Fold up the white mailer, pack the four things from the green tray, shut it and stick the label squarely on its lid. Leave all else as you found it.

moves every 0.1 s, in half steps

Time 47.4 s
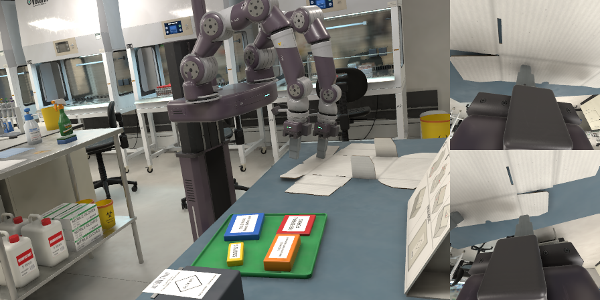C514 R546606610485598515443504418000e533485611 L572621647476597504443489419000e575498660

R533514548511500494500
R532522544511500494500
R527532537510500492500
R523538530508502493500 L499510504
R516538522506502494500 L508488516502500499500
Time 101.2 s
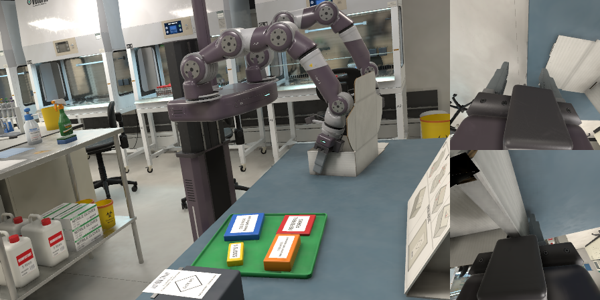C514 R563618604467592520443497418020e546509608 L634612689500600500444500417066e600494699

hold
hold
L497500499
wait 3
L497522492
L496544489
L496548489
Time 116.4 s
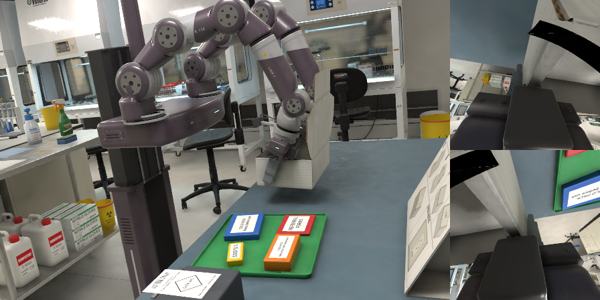C514 R519603549460590517460499408014e508491547 L541603600459590518460500408014e536491610

hold
hold
hold
R519514506 L517512501
R541528514 L537530511499500498500
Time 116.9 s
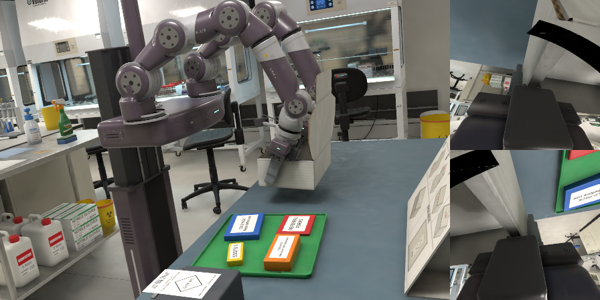C514 R521605550460590517460499408014e509493547 L543605601459590518460500408014e537492610

R553540518502502499500 L547542516
R552542516 L545544514
R534544512 L528546509
R515544508 L511544502
R503534503 L499534498
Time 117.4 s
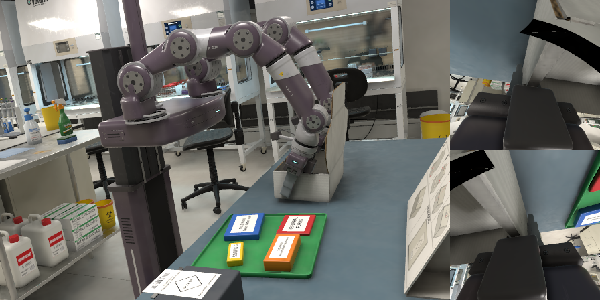C514 R530616553460590517461500408014e515506549 L552616603460590518460500408014e544504612

R501522502 L497522497
R497514503 L496514499
hold
hold
R499506503
R499506503505502509540 L495506497502500506520
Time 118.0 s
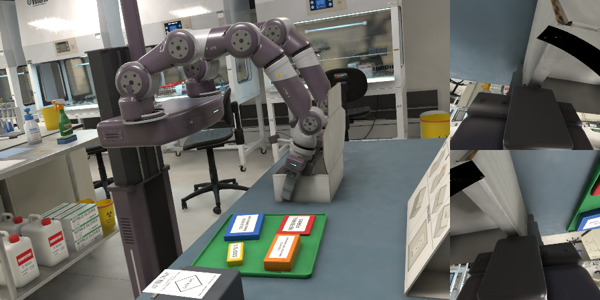C514 R530617553463592516460500408014e515507549 L552618603463591516460500408014e544506612

R499506503505502509540
R496506501505502509540
R496506501503502508540
hold
hold
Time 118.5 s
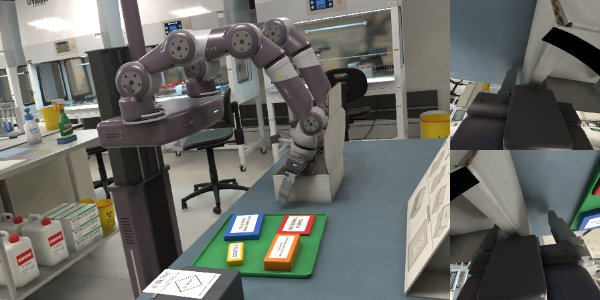C514 R531617553463591517459500409094e515508549 L551618603462591516461500408034e544506612

R496502499 L497500499
R497480499501498502500 L499478498502502499500
R501454497498498494500 L503450497497502491500
R507428496490500476500 L509424495488500470500
R508416493480502458500 L512412498480500454500
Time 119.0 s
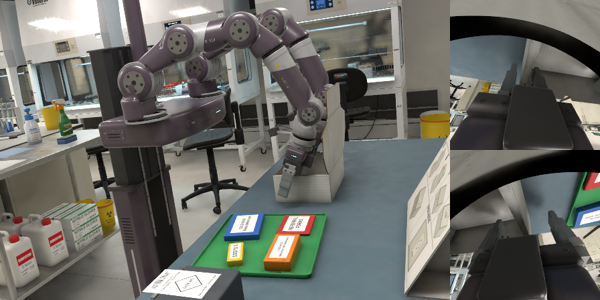C514 R532610552470594514459501409094e512497550 L553610602471595513460500408034e540494613

R503412484475510451500 L515412514477500451500
R492422471475522456500 L520424535481500456500
R465452446483548474500 L529452573489500474500
R439482426493572492500 L531476604
R421498411500588500500 L530488621
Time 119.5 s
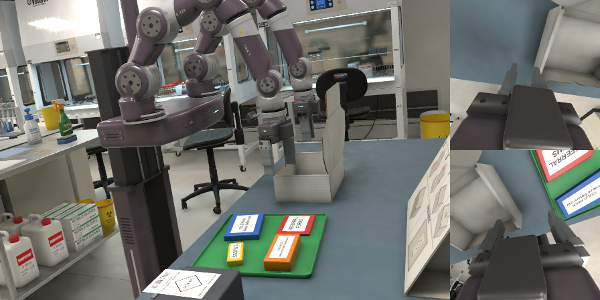C514 R526594542501600500433501426094e496475548 L559594616501600499460500408034e531473628

R417502410501592502500 L526488620
R413512411499590503500 L519488606
R412524414499588503500 L512490587
R417540418499582503500 L506496549
R429552427501574502500
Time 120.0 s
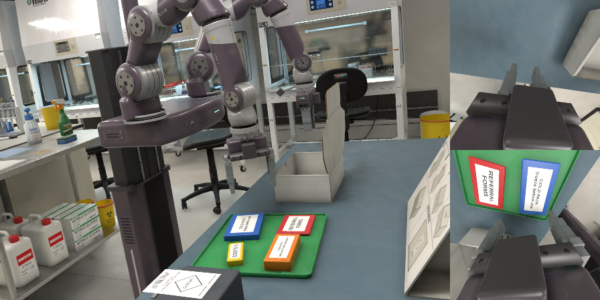C514 R506599519501600500400501496094e487476530 L564591640501600499460499408034e533471644

R454562450501550502500 L501500502
R475562477498524501500 L500500500
R490540495
R496518501
hold
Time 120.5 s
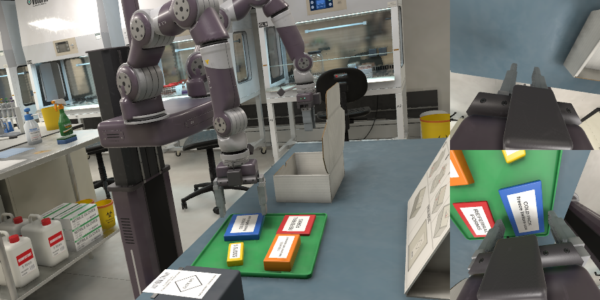C514 R500610512501600500402501519094e488485521 L565592640500600500460500408034e533472644

hold
hold
hold
hold
L499498503
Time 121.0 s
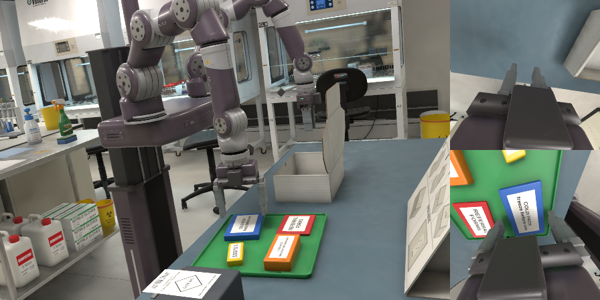C514 R500611512501600499402501518094e488486521 L565592640500600500460500408034e533472644

R496500501
hold
hold
hold
R498512501501498502500 Le492504501
R499526503503496501500
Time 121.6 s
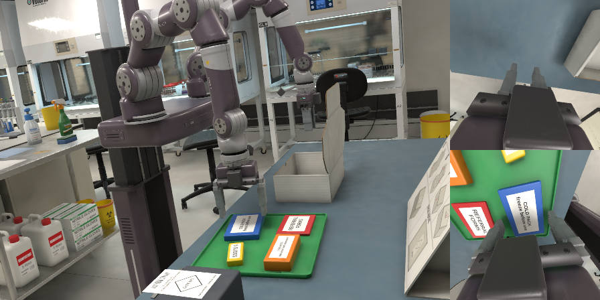C514 R500612512500600500402500518094e488487521 L565592640501600500460500408034e533472644

R499532503 L496498501
R499530503
R496528501
R498520501
R496510501
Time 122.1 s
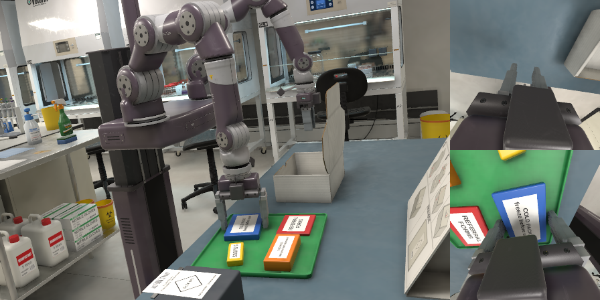C514 R500619512500600501401500517094e490494519 L565591640500600500460500408034e532472644

hold
R498500501
hold
R500498500500500500488
hold
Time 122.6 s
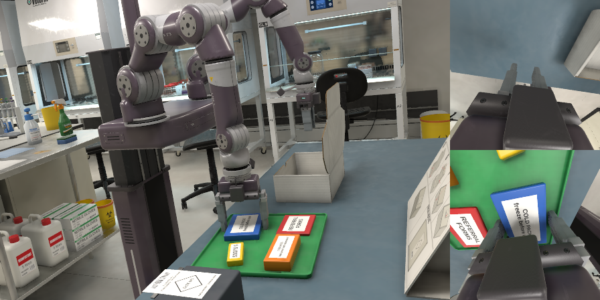C514 R500620512500600501401500517094e490494519 L564591640500600500460500408034e532472644

R499498503
hold
R498494501
R498464501500500500495
R501428504500498500500
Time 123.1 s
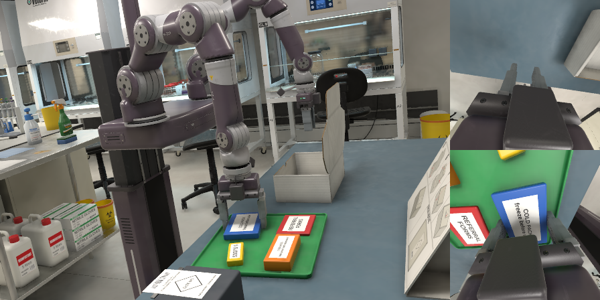C514 R500618512500600501401500517085e490492520 L565592640500600500460500408034e532472644

R517406524500488500500
R534406545500476500500
R552418567500464500500
R565438581500456500500
R571460592502450499500
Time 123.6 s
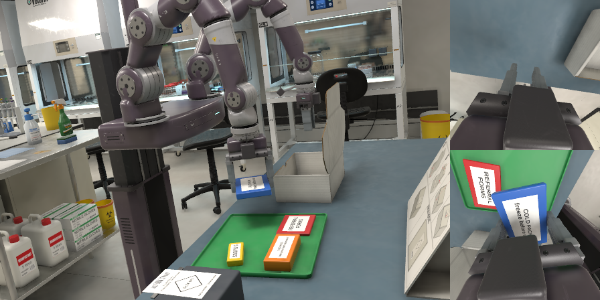C514 R509597525500600499400500493085e488474536 L564591640500600500460500408034e532472644

R575476597502448499500
R575488597502448499500
R575494597502446499500
R578498600502446499500
R578498600502446499500
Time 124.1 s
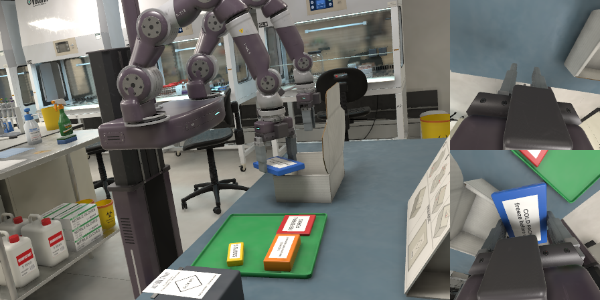C514 R529594550499600499414499449085e496475554 L565591640500600500460500408034e532472644

R576500601502446499500
R576498599502446499500
R575498597502446499500
R574498593504448499500
R563498580503456497500
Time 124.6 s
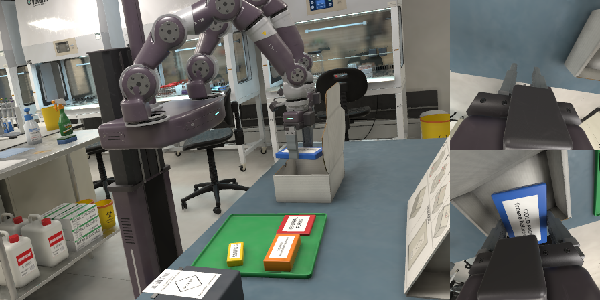C514 R548594575499600499447499415085e504484570 L565592640500600500460500408034e532472644

R546498562501466497500
R527498535501480497500
R510498516
R501498504502498499500
hold
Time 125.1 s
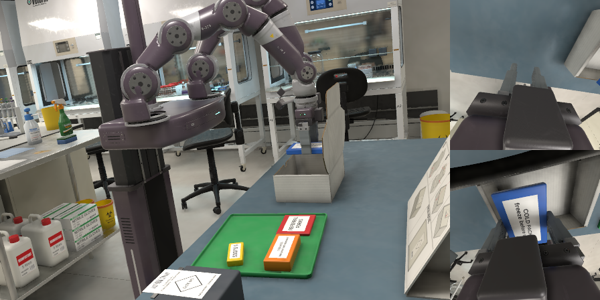C514 R555594584500600500461500408085e507488574 L565592640500600500460500408034e532472644

hold
hold
R505518496
R513540494
R513556494
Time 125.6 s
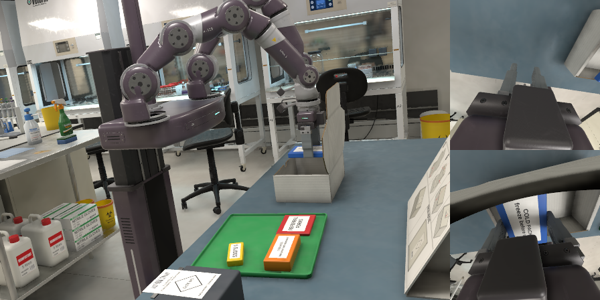C514 R556598584499600500462500408085e509492574 L564592640500600500460500408034e532472644

R507560496
R499564498
R496564499
R496556499
R499548498
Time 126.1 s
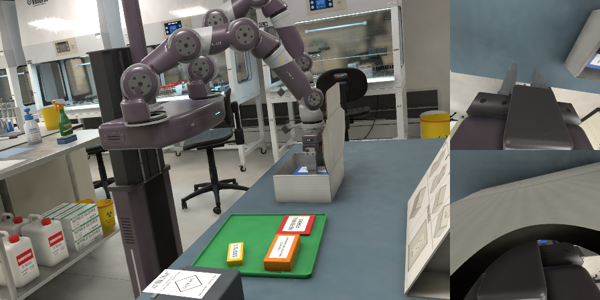C514 R558614584499600500462500408085e514505575 L565592640500600500460500408034e532472644

R503538495
R505524496
R503510497
hold
hold
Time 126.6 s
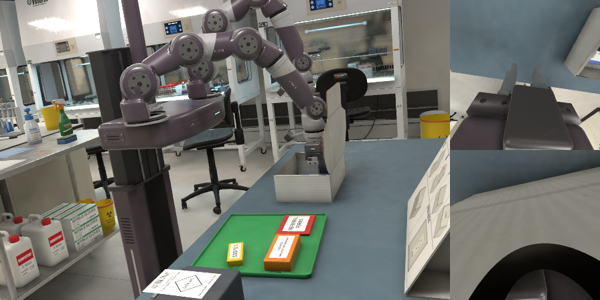C514 R559620583499600500462500408085e515510575 L564591640500600500460500408034e532472644

hold
R497504499500500500510
hold
hold
hold
R497482499
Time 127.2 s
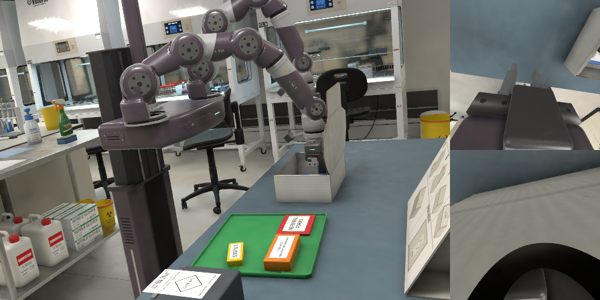C514 R559620583499600500462500408094e515510575 L564592640500600500460500408034e532472644

R497450499
R496418499
R491402503
R478402492500506500500
R461410471500518500500
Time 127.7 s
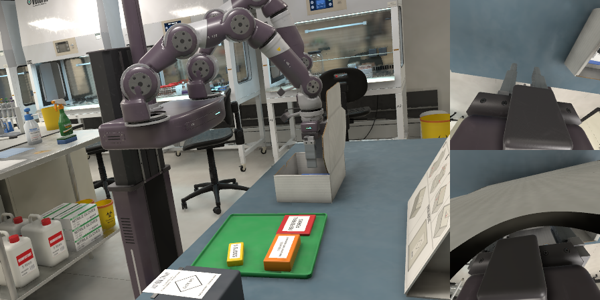C514 R557602583500600500460500408094e510494574 L565592640500600500460500408034e532472644

R448436439500536500500
R440468410499552503500
R435490389499560503500
R433498383501562502500
R432498381500564500500
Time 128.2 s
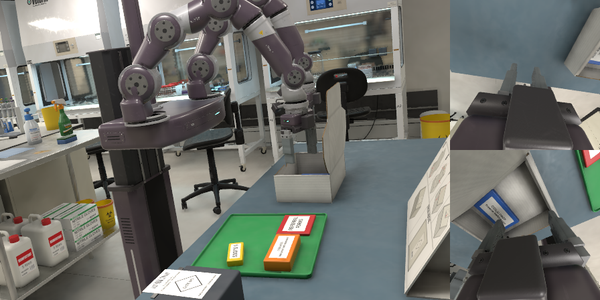C514 R543593560500600501425501434094e502481560 L565592640500600500460500408034e532472644

R433500383498564501500
R435500383499564503500
R432500381499566503500
R439502381498566501500
R444506379498566501500
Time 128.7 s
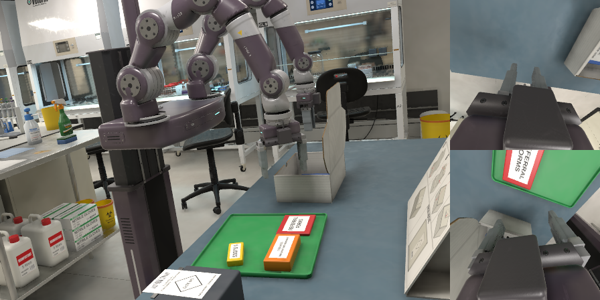C514 R528594530500600501401500485094e494477541 L565592640500600500460500408034e532472644

R474524386498566501500
R516548404499562503500
R536566431499548503500
R528574463498526501500
R511558488497510499500
